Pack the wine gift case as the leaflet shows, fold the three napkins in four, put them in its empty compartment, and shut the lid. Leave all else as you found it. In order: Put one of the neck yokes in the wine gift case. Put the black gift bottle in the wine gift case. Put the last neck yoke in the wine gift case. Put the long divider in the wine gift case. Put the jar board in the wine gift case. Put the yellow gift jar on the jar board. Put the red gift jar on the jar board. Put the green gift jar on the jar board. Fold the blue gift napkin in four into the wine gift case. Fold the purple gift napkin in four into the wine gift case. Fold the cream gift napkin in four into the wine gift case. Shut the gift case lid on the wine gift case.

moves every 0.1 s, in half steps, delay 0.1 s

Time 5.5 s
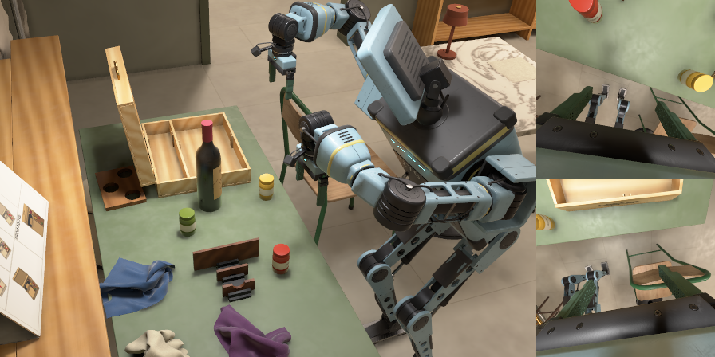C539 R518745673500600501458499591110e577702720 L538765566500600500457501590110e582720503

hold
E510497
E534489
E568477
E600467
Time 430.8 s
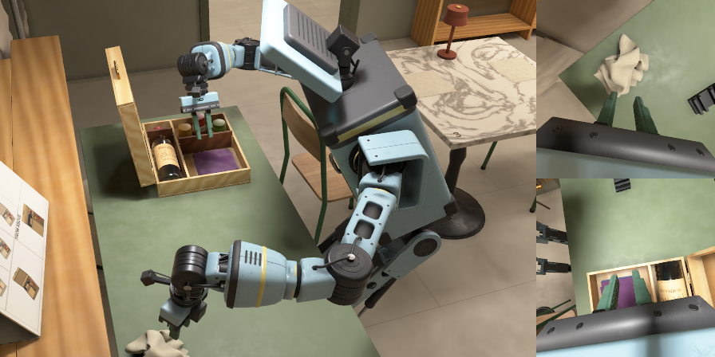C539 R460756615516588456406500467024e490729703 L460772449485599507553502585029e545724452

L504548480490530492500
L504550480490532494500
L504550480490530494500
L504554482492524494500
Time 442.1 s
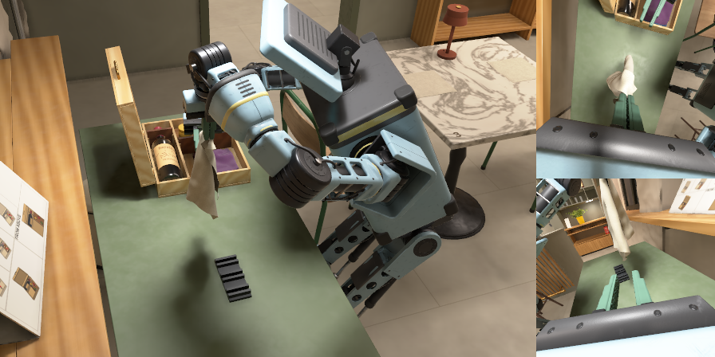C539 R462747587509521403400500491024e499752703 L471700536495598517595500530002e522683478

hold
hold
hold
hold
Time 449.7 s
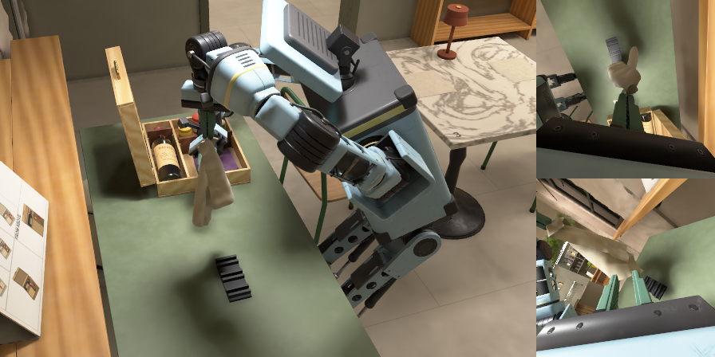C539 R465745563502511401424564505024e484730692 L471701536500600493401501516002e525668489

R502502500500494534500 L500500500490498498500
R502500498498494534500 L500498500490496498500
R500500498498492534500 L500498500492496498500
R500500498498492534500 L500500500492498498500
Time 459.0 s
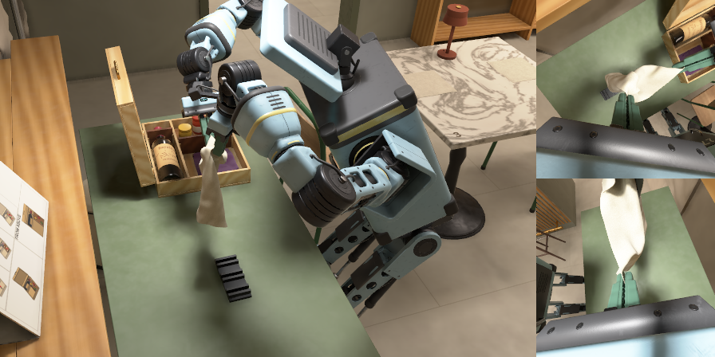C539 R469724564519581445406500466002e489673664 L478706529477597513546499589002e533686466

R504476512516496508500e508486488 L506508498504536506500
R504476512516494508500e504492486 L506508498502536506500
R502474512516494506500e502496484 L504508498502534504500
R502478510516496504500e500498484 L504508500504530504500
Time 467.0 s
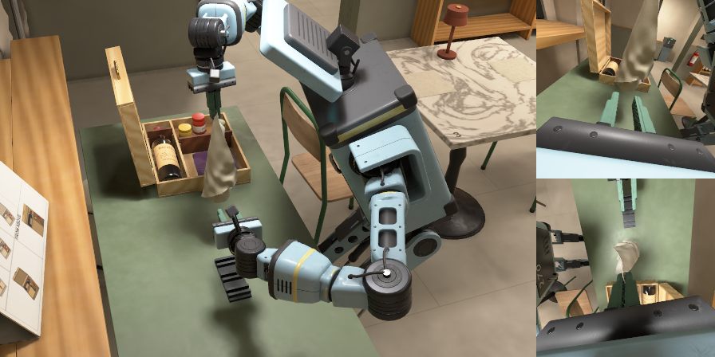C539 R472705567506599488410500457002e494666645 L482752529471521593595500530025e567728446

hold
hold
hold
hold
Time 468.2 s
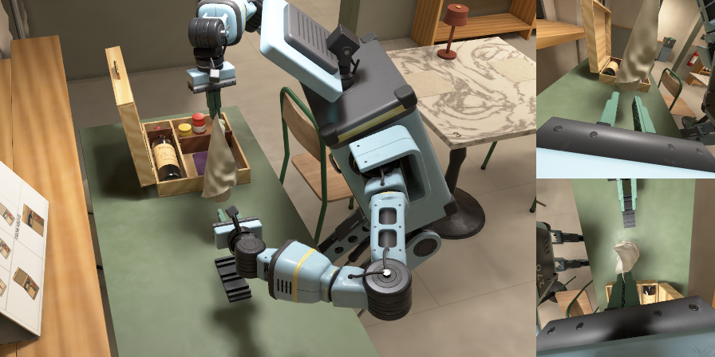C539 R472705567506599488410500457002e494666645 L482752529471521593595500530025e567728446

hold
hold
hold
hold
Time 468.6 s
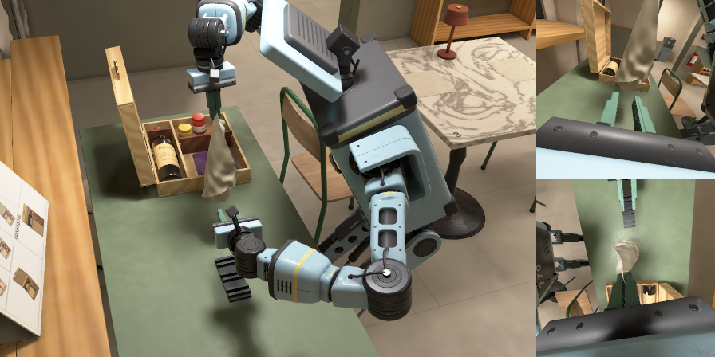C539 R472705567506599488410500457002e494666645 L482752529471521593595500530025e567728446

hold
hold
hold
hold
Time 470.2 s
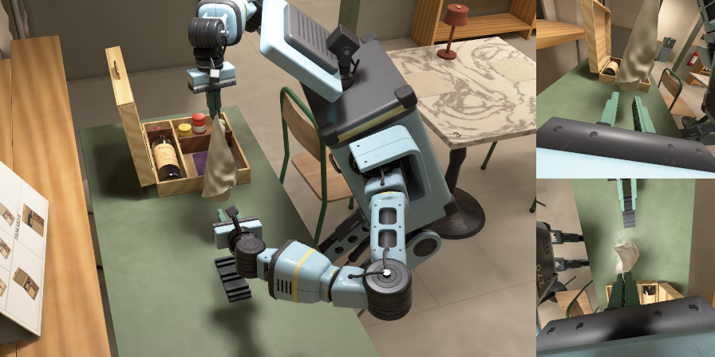C539 R472705567506599488410500457002e494666645 L482752529471521593595500530025e567728446

hold
hold
hold
hold
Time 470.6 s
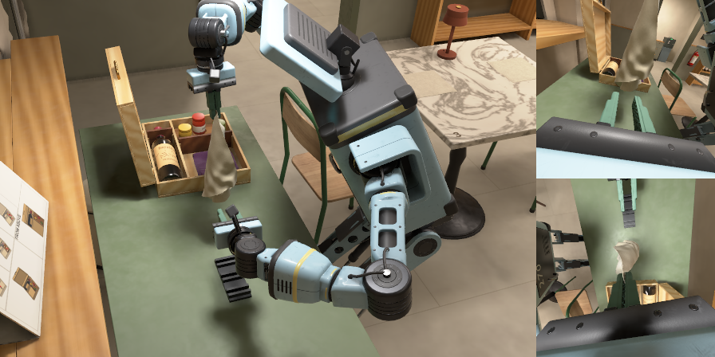C539 R472705567506599488410500457002e494666645 L482752529471521593595500530025e567728446

hold
hold
hold
hold
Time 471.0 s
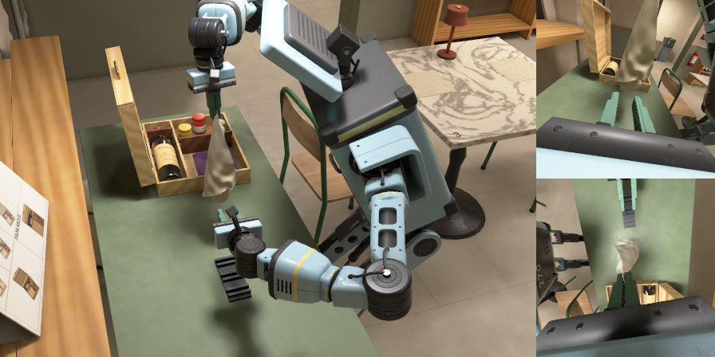C539 R472705567506599488410500457002e494666645 L482752529471521593595500530025e567728446

hold
hold
hold
hold
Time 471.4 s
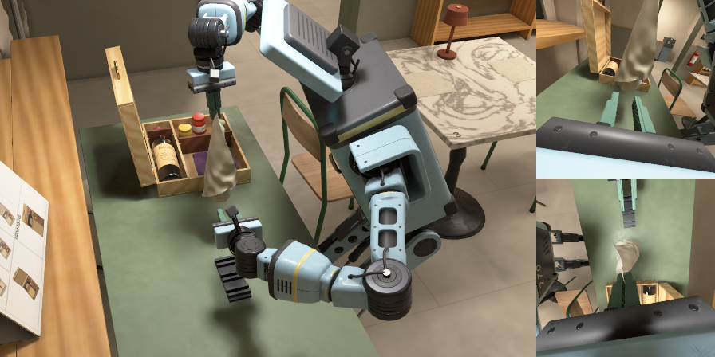C539 R472705567506599488410500457002e494666645 L482752529471521593595500530025e567728446

hold
hold
hold
hold
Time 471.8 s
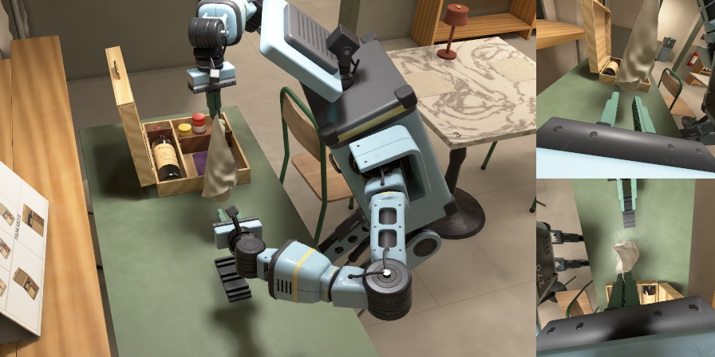C539 R472705567506599488410500457002e494666645 L482752529471521593595500530025e567728446

hold
R494500500500504500500 L498500504496496496500
R488500502500510500500 L494502506492490492500
R482502502500514500500 L490502510488482490500
R478502504500516500500 L488502512484478490500
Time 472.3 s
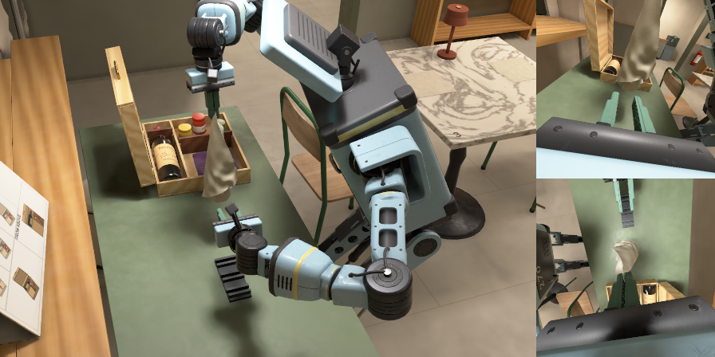C539 R470705567506599487408500462002e494666645 L481752530467526591594498535025e568726446

R476502504500518500500 L486502512482476488500
R474500504500518500500 L486502512482476486500
R474502502500520500500 L488502512484476486500
R476502502500518502500 L488502512484476488500
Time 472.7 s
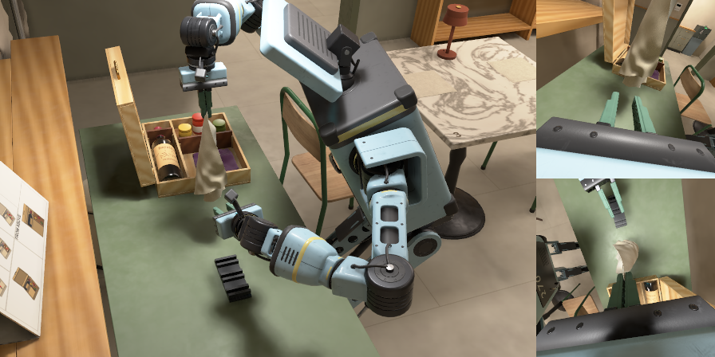C539 R465706568504599486403501475002e494666644 L478752533454541579586496551025e566723446

R476500504500518502500 L488502512484476488500e476478502
R476500504500520500500 L488500510482474488500e470476504
R474502504500520500500 L488500510482474486500e460478509
R474502502500518500500 L486502510482474486500
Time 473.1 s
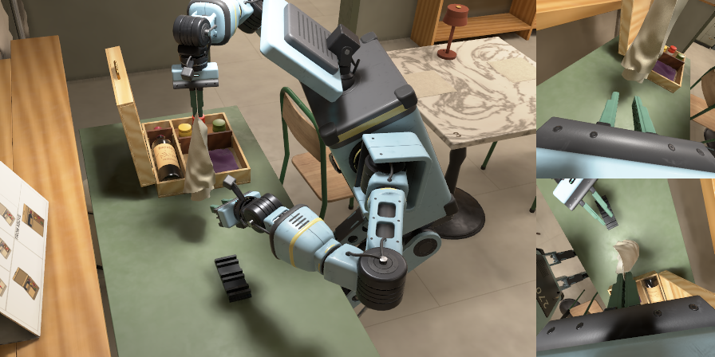C539 R460706569502599486401500489002e494667643 L476753536446555564575497567025e559718447

R474502504500518500500 L484500512484474490500
R474502504500520500500 L482496514488474494500
R474500504500520500500 L480494518494472502500
R472500504502520500500 L476490524502472512503
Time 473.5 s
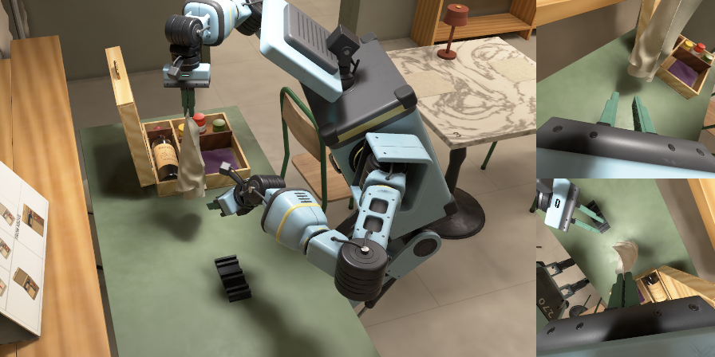C539 R454706570500599486400500504002e493668642 L472752539439564546560501580025e548716450

R474502504502520500500 L474488528508474518500
R474502502500520502500 L472486528510476522500
R474502504500520502500 L470486530508474522500
R474502506500520500500 L472486530508474522500e436520535
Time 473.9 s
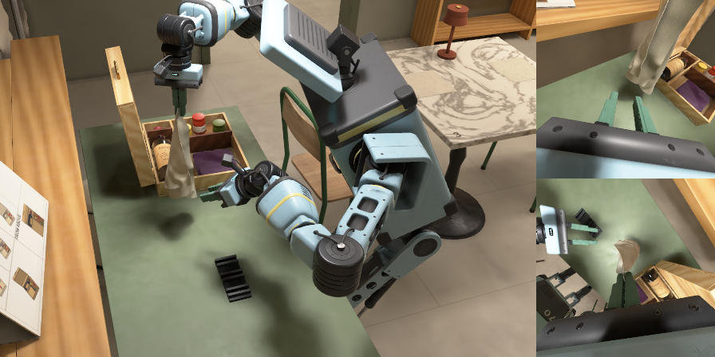C539 R448706571497599487402500519002e493669639 L466750545422552535543503590028e537720455

R474500504500520500500 L472484528510474522500
R474500502500520500500 L474486526508476522500
R476502502500518500500 L476486524508478520500
R478502504500514500500 L480488522508480516500
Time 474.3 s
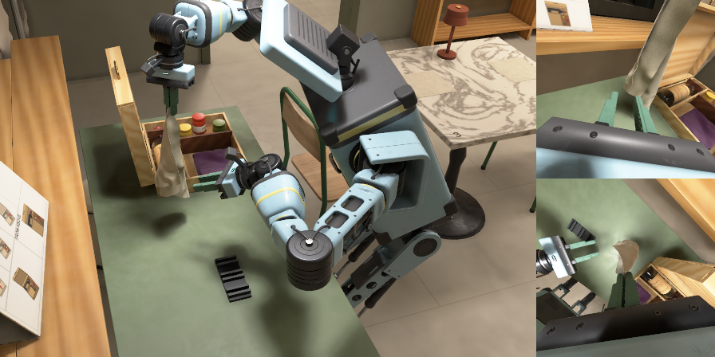C539 R442706572496599487406500534002e492670636 L461747551410537522525502597028e524726464

R484502504500512500500 L486490518506484512500
R490500502500508502500 L490494512504488510500
R494500500500504502500 L494496506502492506500
R498500500500502500500
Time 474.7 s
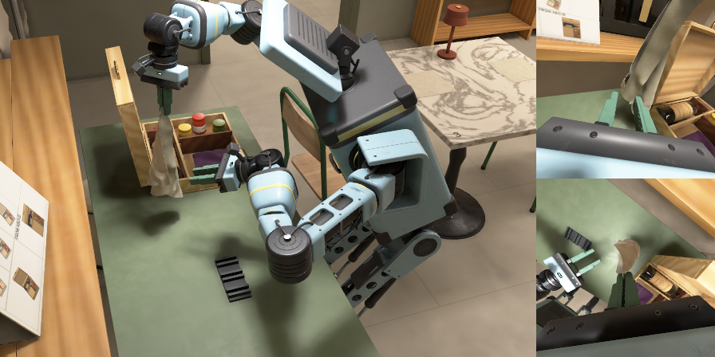C539 R439707573494599487409500541002e492671635 L458745555405528513514499599028e517729471

hold
hold
hold
hold
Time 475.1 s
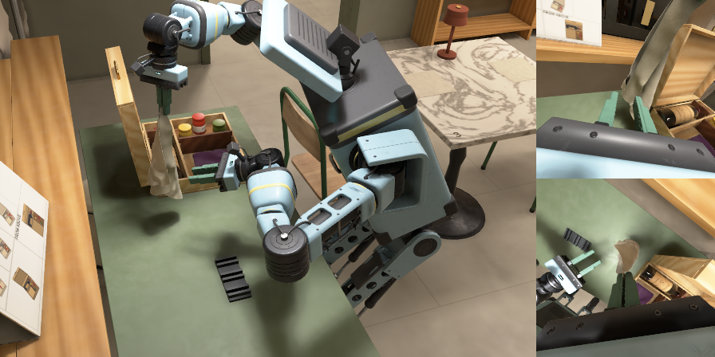C539 R439707573494599487409500542002e492671635 L458744555405528513513499599028e517729471

hold
hold
hold
hold
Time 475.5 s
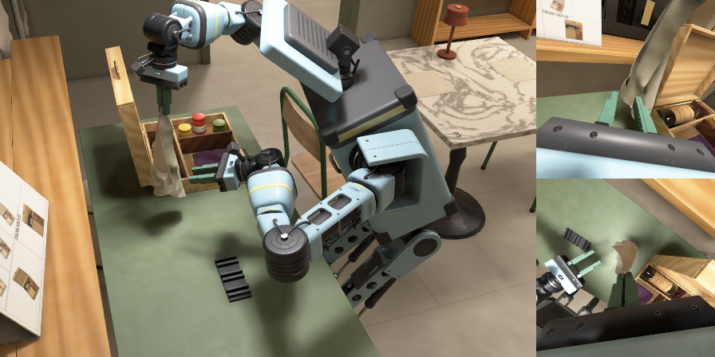C539 R439707573494599487409500542002e492671635 L458744555405528513513499599028e517729471

hold
hold
hold
hold
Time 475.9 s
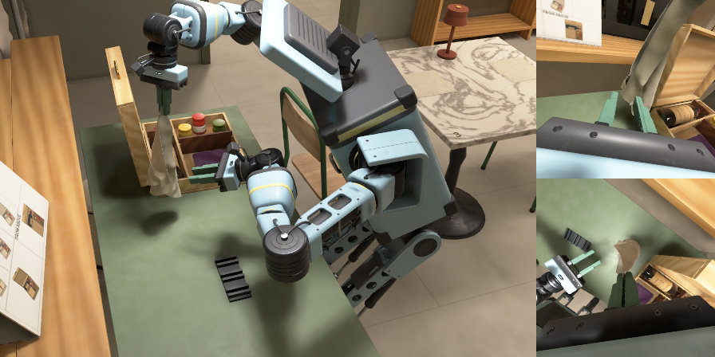C539 R439707573494599487409500542002e492671635 L458744555405528513513499599028e517729471

hold
hold
hold
hold
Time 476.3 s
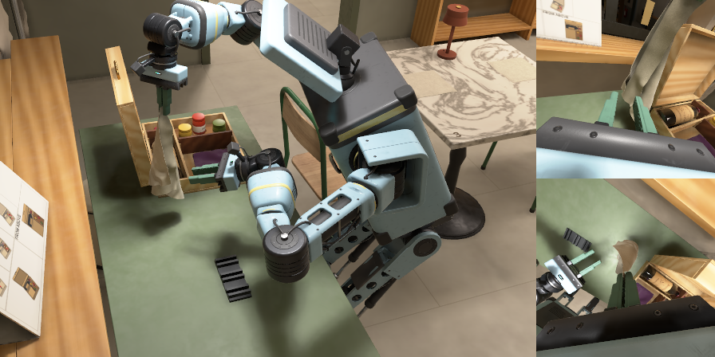C539 R439707573494599487409500542002e492671635 L458744555405528513513499599028e517729471

hold
hold
hold
hold
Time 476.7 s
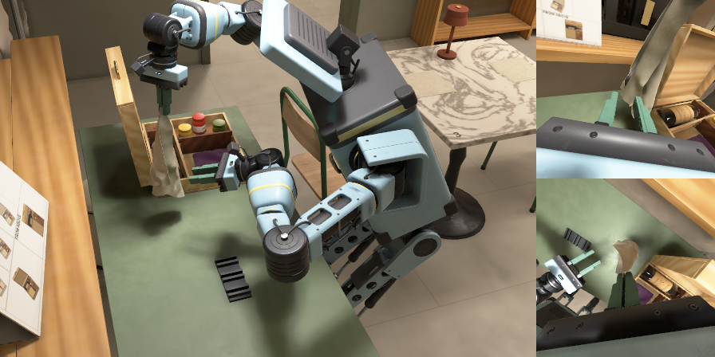C539 R439707573494599487409500542002e492671635 L458744555405528513513499599028e517729471

hold
hold
hold
hold
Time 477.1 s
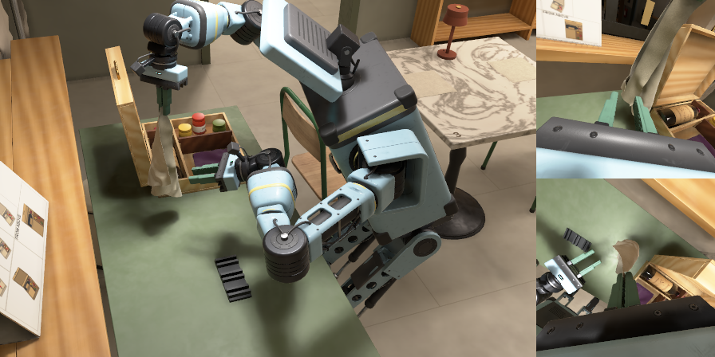C539 R439707573494599487409500542002e492671635 L458744555405528513513499599028e517729471

hold
hold
hold
hold
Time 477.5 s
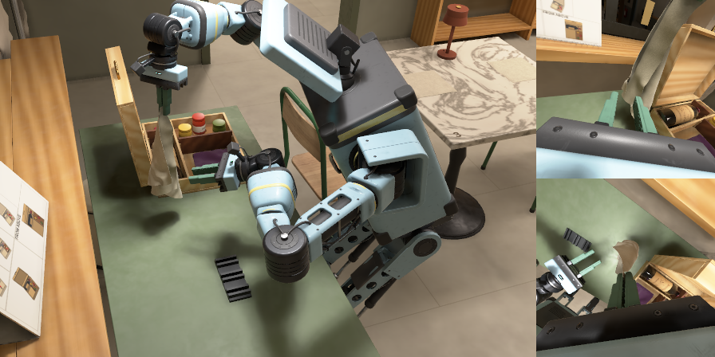C539 R439707573494599487409500542002e492671635 L458744555405528513513499599028e517729471

hold
hold
hold
hold
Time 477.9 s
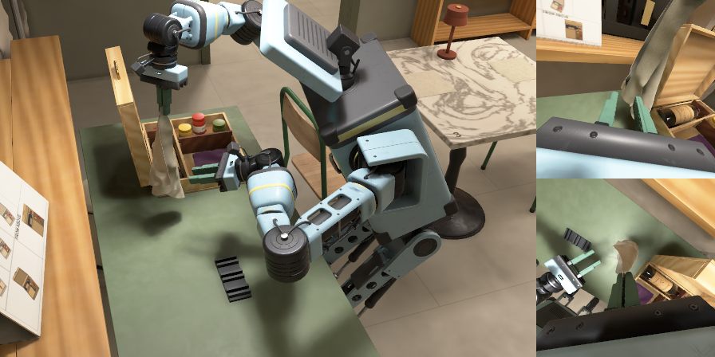C539 R439707573494599487409500542002e492671635 L458744555405528513513499599028e517729471

hold
hold
hold
hold
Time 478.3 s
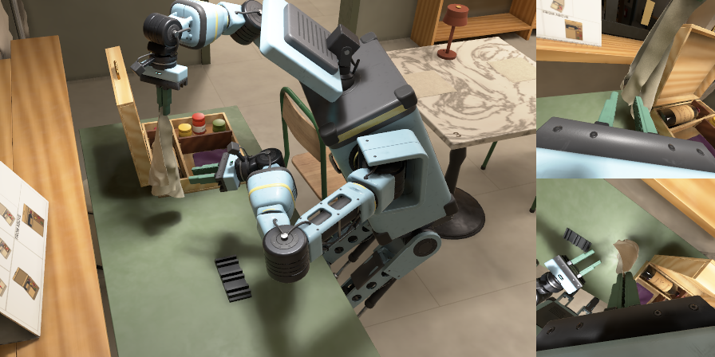C539 R439707573494599487409500542002e492671635 L458744555405528513513499599028e517729471

hold
hold
hold
hold
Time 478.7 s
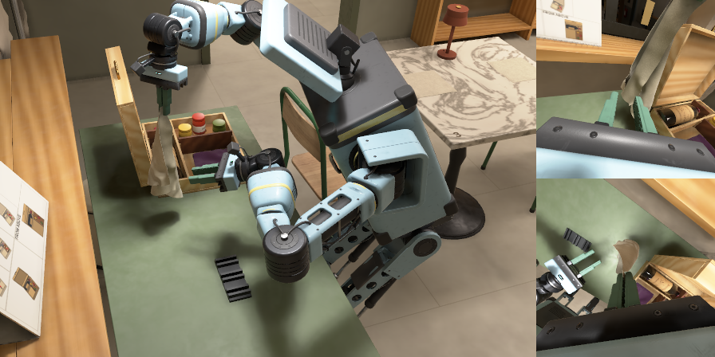C539 R439707573494599487409500542002e492671635 L458744555405528513513499599028e517729471

hold
hold
L488504500500500504500
L476508500500500508500
L466514502500500510500e496510504
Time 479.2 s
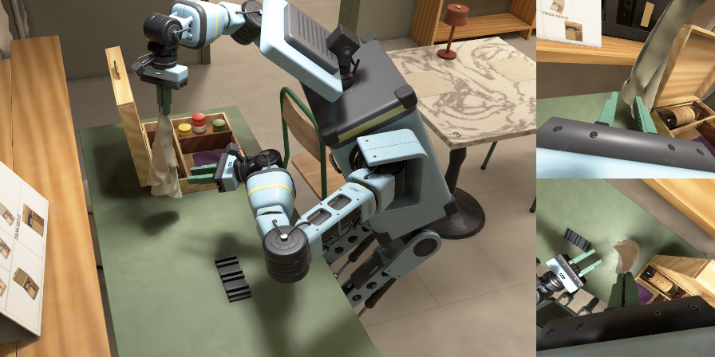C539 R439707573494599487409500542002e492671635 L455745555404525513513500599028e517731471

L458514503500500510500
L452514503502500512500
L452512503502500512500
L456510505
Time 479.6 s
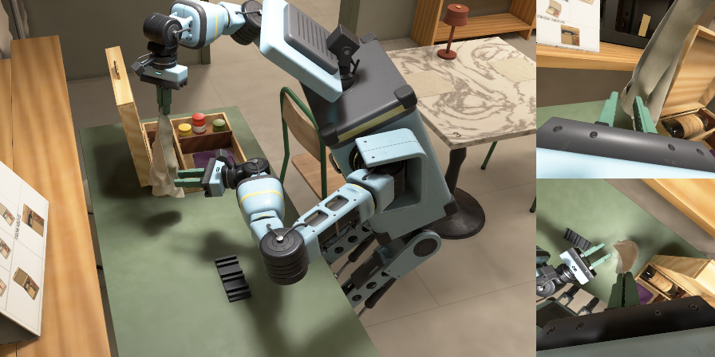C539 R439707573494599487409500542002e492671635 L445748556402517513513500599028e516734473

L464508505e490500510
L472506502e492496508
R500498500 L480502502e494498506
L490502502e498500502
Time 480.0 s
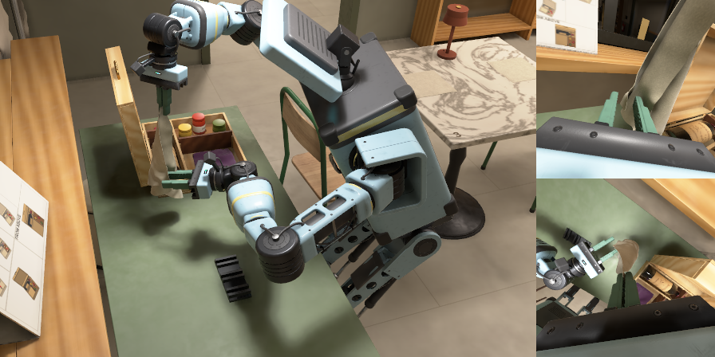C539 R439706573494599487409500542002e492671635 L438750557402516513513500599028e514734476

hold
hold
hold
hold
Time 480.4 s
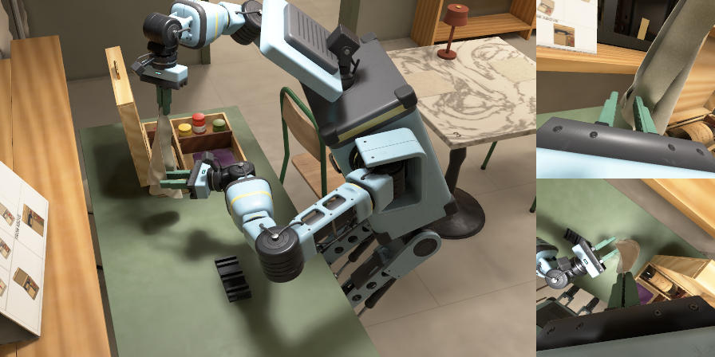C539 R439707573494599487409500542002e492671635 L438750557402516513513500599028e514734476

hold
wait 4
L500500498500500502490
L500500498500500502482
L500500498
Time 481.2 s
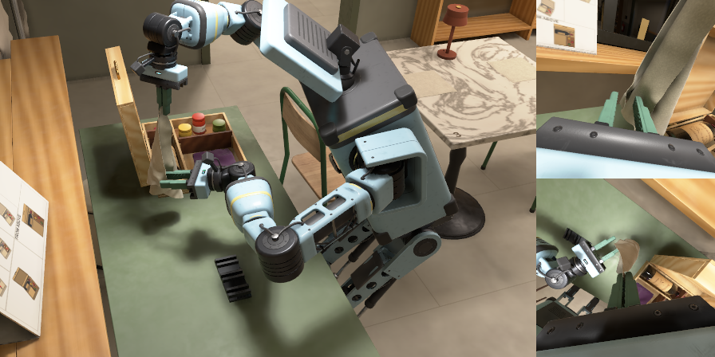C539 R439706573494599487409500542002e492671635 L438750556402515513513500599019e514735475

L500500498500500500488
L500500500
L500500502
hold
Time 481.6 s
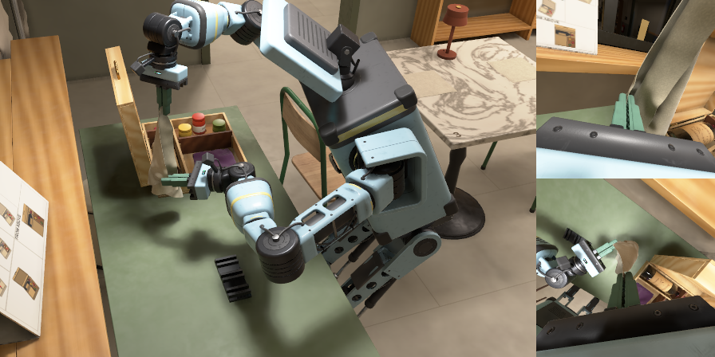C539 R439706573494599487409500542002e492671635 L438750556402515513513500599002e514735475

L500500502
hold
hold
hold
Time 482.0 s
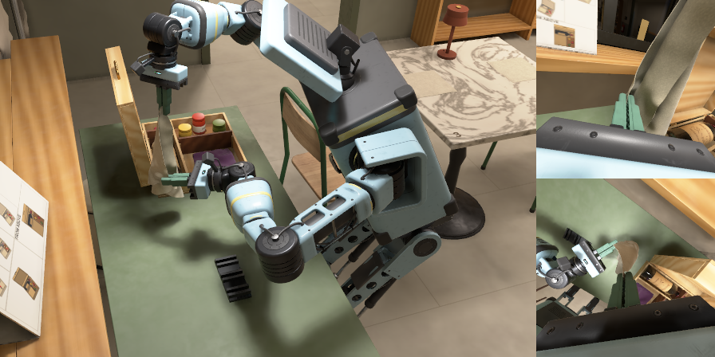C539 R439706573494599487409500542002e492671635 L438750557402515513513500599002e514735476

hold
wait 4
R502504502500496500500 L506496494498504492500
R506508506502490500500 L514492486496508486500
R512512508502484500500 L524486478496514478500
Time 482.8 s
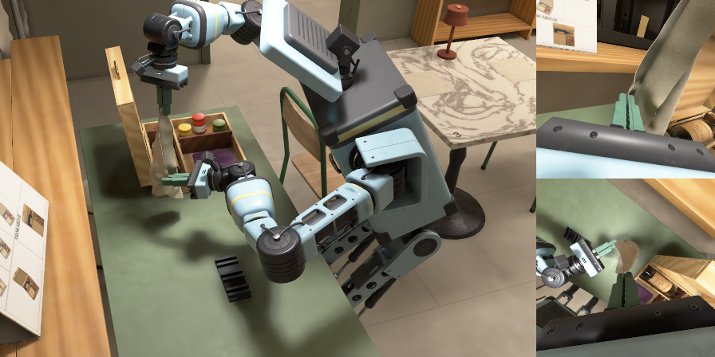C539 R439707573495599488408500538002e491671636 L439749555403521515516501599002e516732473

R516516510502480498500 L532484474496516472500
R518518512502478498500 L534484474494518470500e539436457
R520518514504478498500 L534486478492518470500e538436465
R520516516504480500500 L534486482492518472500e536440473
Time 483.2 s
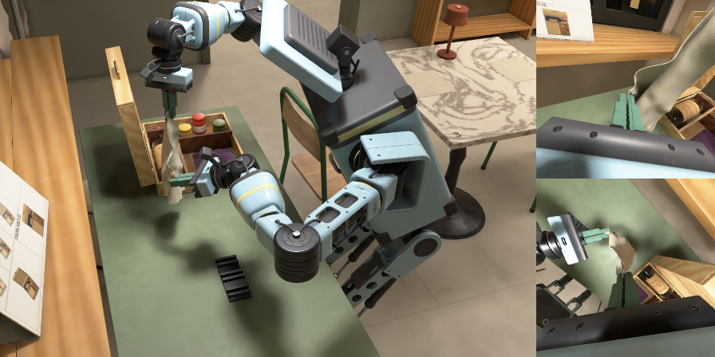C539 R443711576498599489403500523002e491671641 L447746549413542526529501596002e524720464

R522516514504480500500 L534486486490520474500e534446478
R522518516504482500500 L534488490488522474500
R524518516506484500500 L534488492488522474500
R524518518506484500500 L536488493488522474500
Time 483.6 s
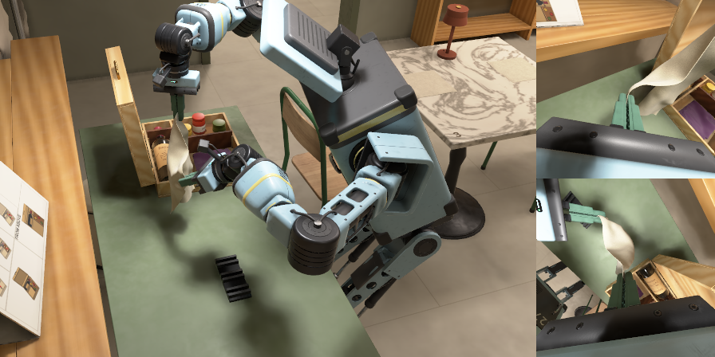C539 R448715579499600493400499509002e491670647 L454743547427559534543502590002e531709460

R526518518506482498500 L538490493486522476500
R526518520506484498500 L538490495486522476500
R528518520506484500500 L538492495486522474500
R528518518504484500500 L538492499486522474500
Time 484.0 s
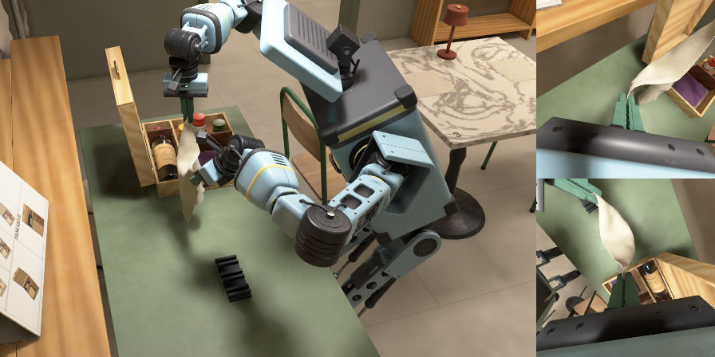C539 R454719583500600497400500497002e491669652 L462740545445575537558502581002e533703459

R530518518504482500500 L538490501486524476500e496478508
R528518520506484500500 L540492501484524480500e494476512
R528518518504486502500e508490520 L540492499482524482500e494476512
R528518518502486502500 L538492499480524484500
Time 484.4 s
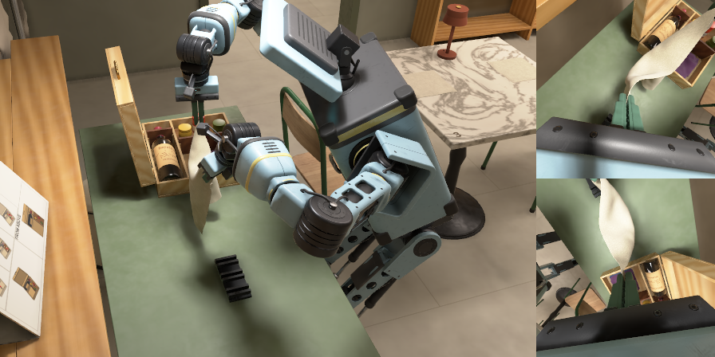C539 R461724587499600501401499484002e492668657 L471739545464587535572502570002e533698461

R530518518502486502500 L538492501478524486500
R528522518504488502500 L540494503476522488500
R530520520504488502500e498506524 L540494503476524488500
R534520520502486504500e492516530 L542494503478524486500
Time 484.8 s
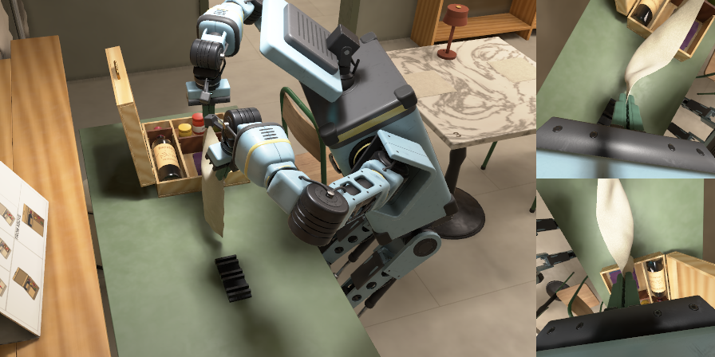C539 R467728591497600503403498474002e493668662 L480737545478595524584506555002e530693465

R534520520502486504500e496510528 L544494505478522486500
R536518521504488504500e502502524 L548494507474522490500
R538516519504490506500e500504522 L548494509474520496500
R540516517502492506500e496512522 L546496509476516498500
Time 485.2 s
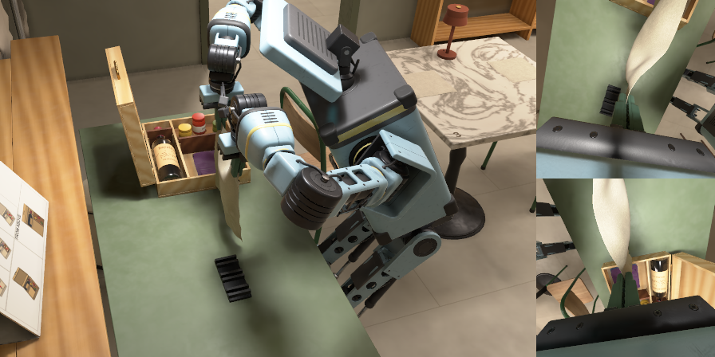C539 R475732595493600505406495465002e492669668 L490736547487599509592508539002e526687471

R536514515502494506500e500506518 L542496507478514500500
R526510512502496504500e504498512 L532498506484510502500
R520506508502498504500e504496506 L522498506488508500500
Re502498504 L512500504
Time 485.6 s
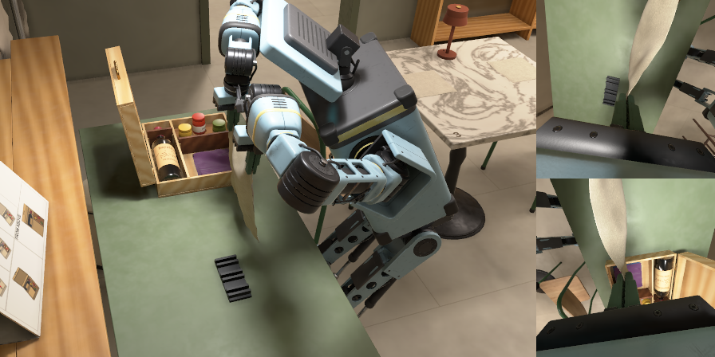C539 R482735598489599506408492462002e493670671 L497735548487599497594514530002e525682475

R502500502500500500500
hold
hold
hold
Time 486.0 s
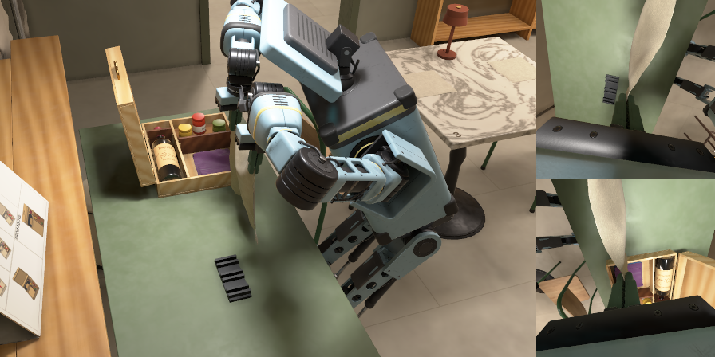C539 R482735598489599506408492462002e493670671 L498735548487599496595513529002e525682476

hold
hold
hold
hold
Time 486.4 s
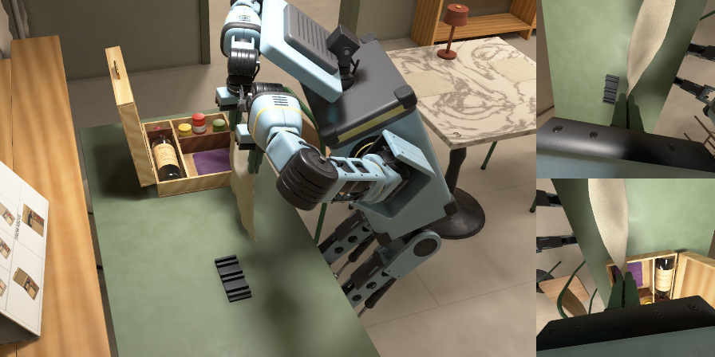C539 R482735598489599506408492462002e493670671 L498735548487599496595513530002e525682476

hold
hold
hold
hold
